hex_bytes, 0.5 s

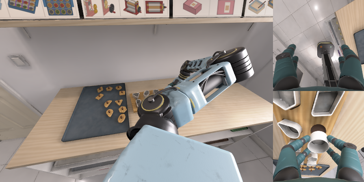R 283 487 514, -25 96 -11, 40 1 -92, 40, tips 19 -28 131, 19 28 131, -19 28 131, -19 -29 131. L -529 267 -97, 0 100 0, 34 0 94, 112, tips 19 66 131, 19 -66 131, -19 -66 131, -19 66 131. Base. Head -70 42. Camera 579, 0 67 74, 100 0 0

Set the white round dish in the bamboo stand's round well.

8727F89847FA82C802C4D800800800800800800800800800800800800800800800800800800000800800800800800800800800800800800800800800800800800
